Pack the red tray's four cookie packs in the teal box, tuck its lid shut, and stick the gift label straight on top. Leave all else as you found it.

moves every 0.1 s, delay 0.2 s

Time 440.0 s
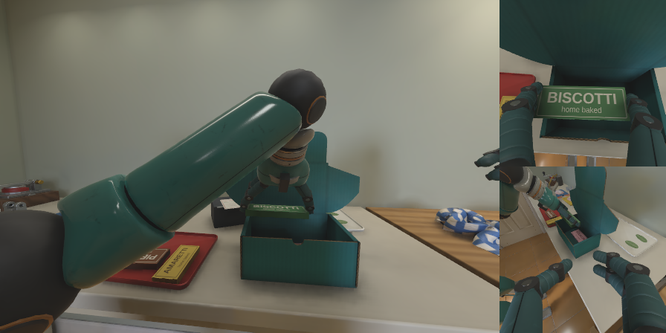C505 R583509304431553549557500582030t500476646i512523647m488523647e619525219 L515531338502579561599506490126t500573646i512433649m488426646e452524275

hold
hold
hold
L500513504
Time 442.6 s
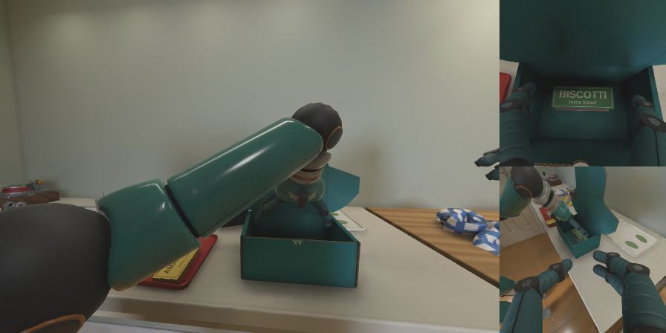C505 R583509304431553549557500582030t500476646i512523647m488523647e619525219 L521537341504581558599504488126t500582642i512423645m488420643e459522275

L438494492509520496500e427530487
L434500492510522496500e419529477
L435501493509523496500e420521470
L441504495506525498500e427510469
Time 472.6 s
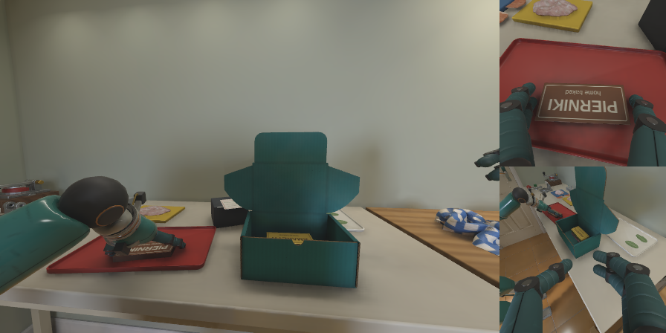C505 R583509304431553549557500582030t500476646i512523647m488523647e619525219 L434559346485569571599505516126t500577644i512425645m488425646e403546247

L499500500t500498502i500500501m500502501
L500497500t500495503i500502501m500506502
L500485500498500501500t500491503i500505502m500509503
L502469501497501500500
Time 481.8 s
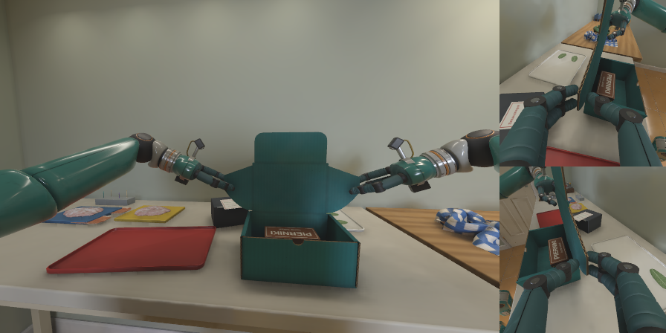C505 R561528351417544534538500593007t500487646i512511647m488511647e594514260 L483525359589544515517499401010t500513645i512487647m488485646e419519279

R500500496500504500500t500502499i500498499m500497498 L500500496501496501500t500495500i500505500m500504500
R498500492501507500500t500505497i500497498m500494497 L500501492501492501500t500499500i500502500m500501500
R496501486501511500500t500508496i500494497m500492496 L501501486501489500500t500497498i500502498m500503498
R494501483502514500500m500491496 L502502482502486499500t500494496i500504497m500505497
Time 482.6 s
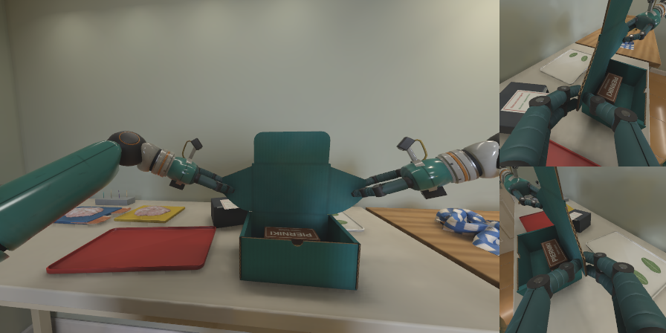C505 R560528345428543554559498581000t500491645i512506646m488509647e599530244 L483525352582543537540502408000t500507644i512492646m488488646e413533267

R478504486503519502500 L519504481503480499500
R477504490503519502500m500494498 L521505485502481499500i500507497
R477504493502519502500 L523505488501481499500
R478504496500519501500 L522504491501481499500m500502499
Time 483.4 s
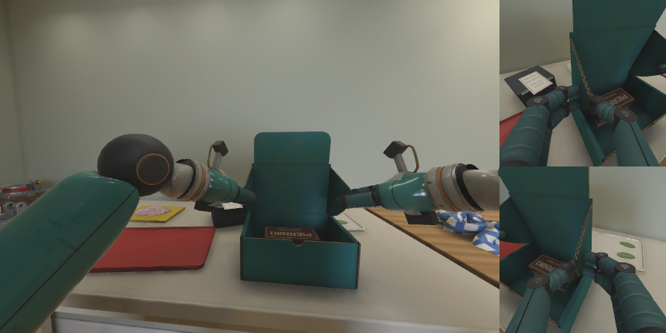C505 R546529335469536588594496535000t500490646i512508647m488505646e582552227 L495526340549536580585503447000t500508646i512489646m488492645e432553247

R495513494 L505514492499499501500
R497515494 L502515493
R499515495 L500515494
R500515496 L499516495
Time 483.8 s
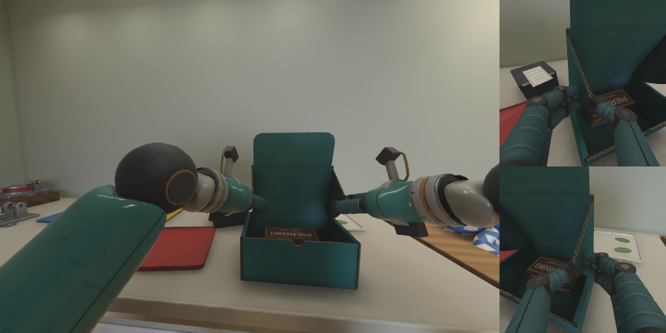C505 R543532332477535591597497525000t500490646i512508646m488506646e575557222 L497529337540535585590503456001t500508646i512488647m488491646e438557240

R500513498 L500514497
R500511499 L500512498
R500508500
hold
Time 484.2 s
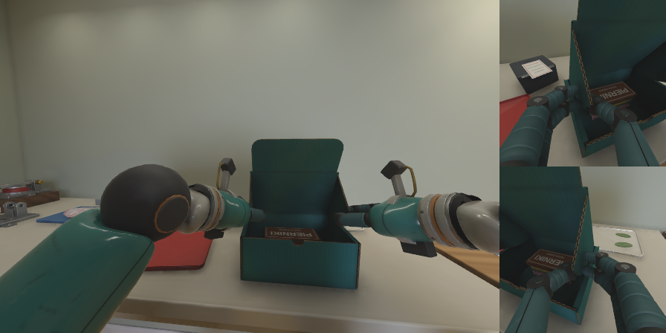C505 R543536330477535591597497525000t500490646i512508646m488506646e575558218 L496533335540535585590503456001t500508646i512489647m488491646e437558237

hold
R500503501t500507497i500494498m500498499 L502504501
R500502500t500502499i500498500m500499500 L501504501
Rt500499500i500501500m500501500 L500503501
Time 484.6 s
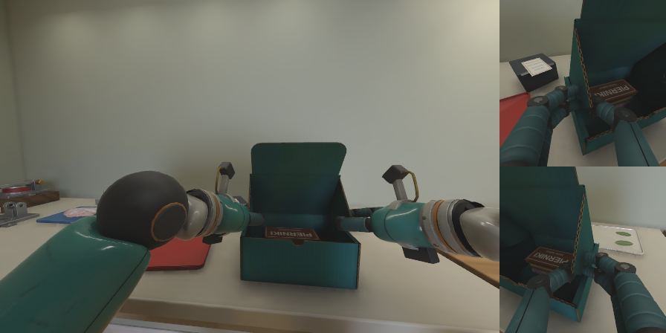C505 R544538330477535591597497526000t500490646i512508646m488506646e575558217 L496535334540535584590503456001t500508645i512489647m488491646e436558236

R500501499t500498500i500502500m500502500
R502496491t500497500i500503500m500503500 L501502502
R505490483499499499500t500496500i500504500m500504500 L501502501i500509497m500502499
R513480482497493497500t500489500i500511500m500513500 L501503501i500511496
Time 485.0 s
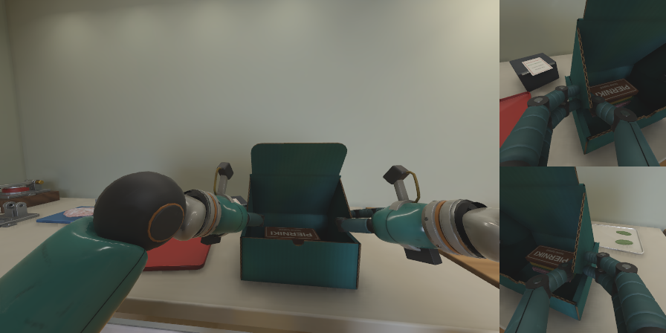C505 R544538329477536590596497526004t500488646i512510647m488508646e575558217 L495535334541535584590503456000t500508645i512489647m488491646e436558236

R520472485494486493500t500480499i500519500m500521500
R525466490492480490500t500473497i500525500m500526500 L500503501499500501500
R525464494490477489500t500474496i500522500m500523500 Li500508497m500503498
R518464502490476489500t500488499
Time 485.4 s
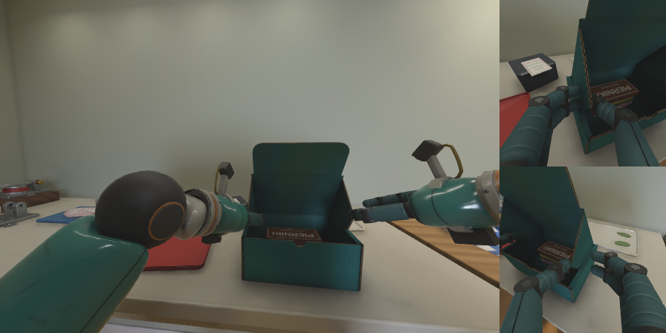C505 R550529322467543584591492540036t500470646i512524647m488523647e586554218 L495535334541536584589503455000t500508646i512491646m488492646e436558236

R509465510490476490500t500499501
R500466518489476490500t500504502
R492467524490476489500t500503501
R488467527490476489500t500502500
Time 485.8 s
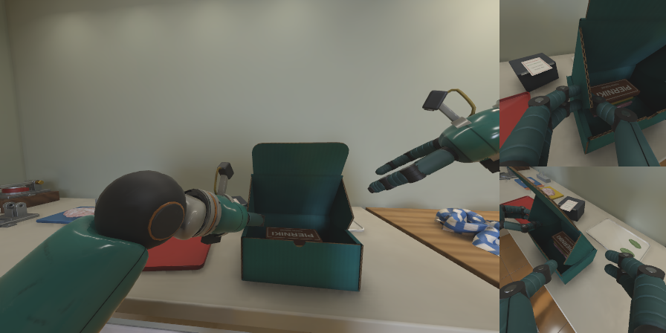C505 R556512324448564556565488575069t500455645i512541647m488541647e606526241 L495535334541536584590503456000t500508646i512491646m488493645e436558236

R487468528490477489500
R482470528491478490500
R476475526492480491500e468436539 Lm500501500
R468484522494485493500e470445528
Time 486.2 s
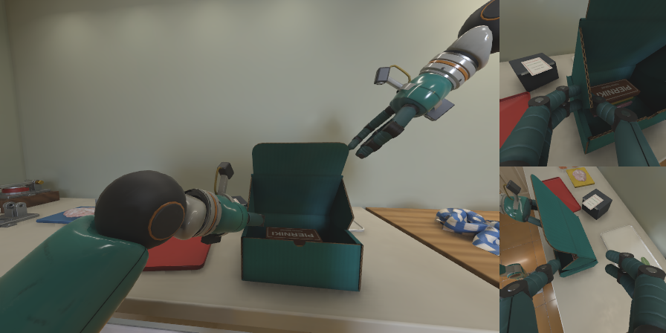C505 R551500334444578529537492593068t500457645i512542647m488542647e601506259 L495535334541536584590503456000t500508646i512491646m488493645e436558236

R463492518496491495500e467464521
R458499515498494497500
R457501513499495498500
R458503511499496498500
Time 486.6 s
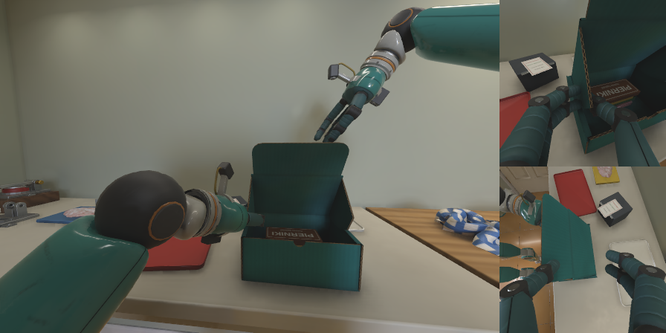C505 R536495342448585510516498599068t500457645i512542647m488542647e587483273 L495535334541536584590503456000t500508646i512491646m488493645e436558236

R460505508498497498500
R472509499498498499500
R485514489
R495517484499500500500
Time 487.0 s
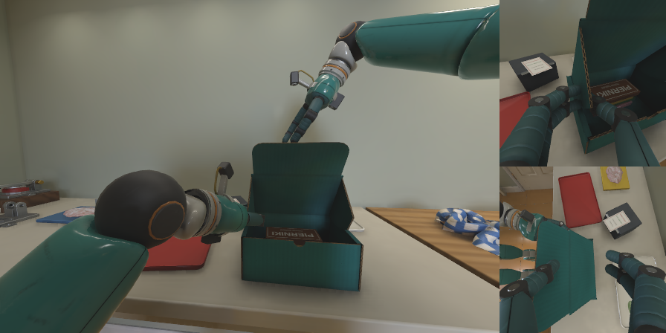C505 R519497345450587505510500600068t500457645i512542647m488542647e571477278 L495535334541536584590503456000t500508646i512491646m488493645e436558236

R499517484498500500500
R499519486497500501500
R499522488496500501500
R500524492496500500500
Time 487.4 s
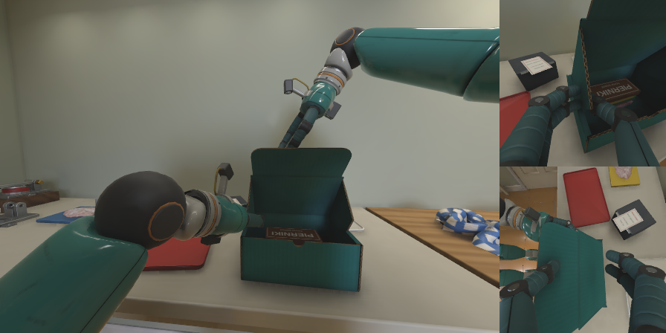C505 R516503339450587503509502600066t500458645i512542647m488542647e573485277 L495535334541536584590503455000t500509646i512491646m488492645e436558236

R500526495496499500500t500498501
R500527499496499500500t500498501
R501527503497500500500
R501525507497500500500 Lt500490495m500501500
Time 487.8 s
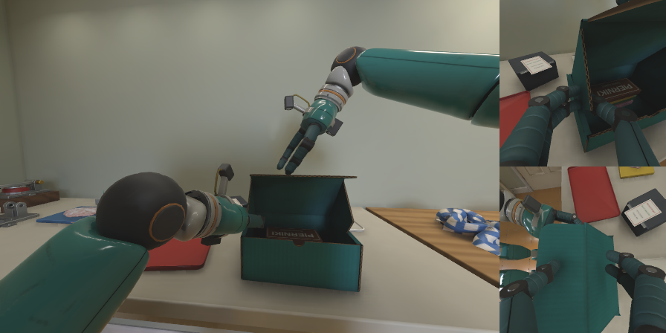C505 R515513335449586497509509599067t500457645i512542647m488542647e575493276 L495536334541536584589503455000t500509646i512491646m488493645e436558236

R502523509497500500500
R501516507
hold
R501504501500500499500t500502500
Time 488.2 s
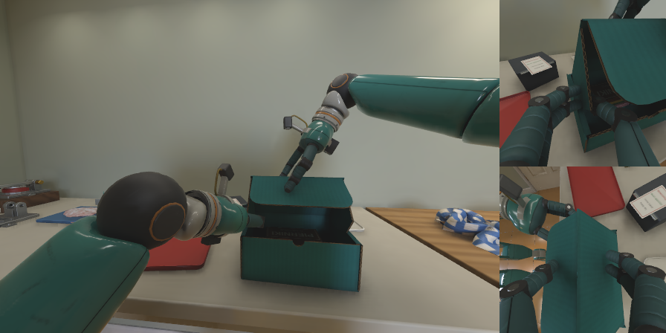C505 R516522338449585493509514599070t500455646i512542647m488542647e572495276 L495536335540536584589503455000t500509646i512491646m488493645e436558236

R501503501
Rt500503500
Rt500500499i500498500m500497500
R501504501503500499500i500489500m500489500
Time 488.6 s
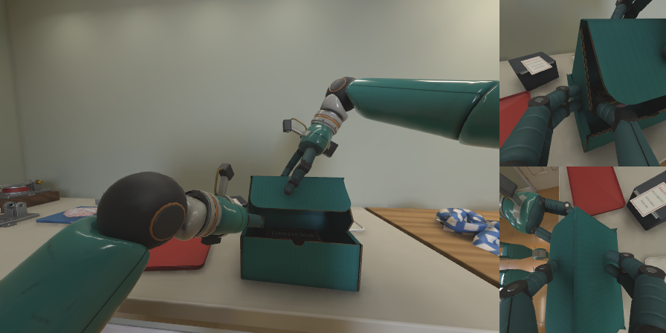C505 R516522338449586492509514599069t500455646i512542647m488542647e572495276 L495536335540536584590503456000t500508646i512491646m488492646e436558236

R501505501507500499500t500499500i500488500m500488500
R501506502510500499500i500488500m500488500
R502505504511500499500i500488500m500488500
R502505505511501499500t500503501i500499500m500499500
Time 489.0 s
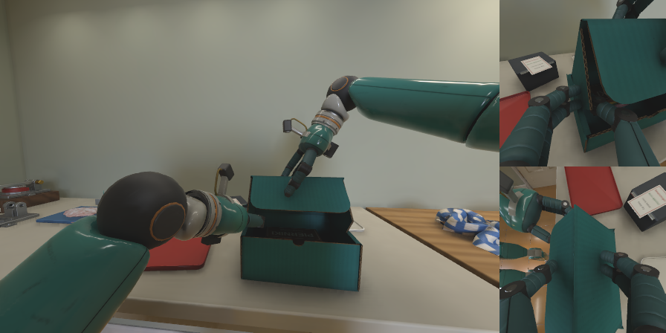C505 R516523338450586499508506599060t500453645i512531647m488531647e574498275 L495535335541536584589503455000t500508645i512491646m488492646e436558236

R501504505510501499500t500508500i500499499m500500499e512507494
R501504503508500499500i500501499m500501499
R501503501506500499500
hold
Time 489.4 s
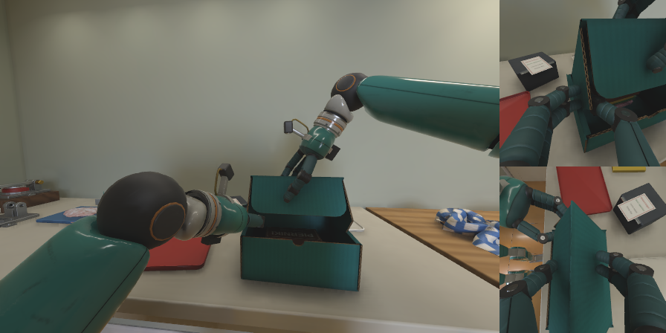C505 R516524340451586510509493599055t500456645i512527646m488527646e578501273 L495535335541536584589503455000t500508645i512490647m488492646e436558236

Rt500506500i500497500m500496500
Rt500506500
R500500500500500500500t500506500i500497500 L500500500500500500500
Ri500498500
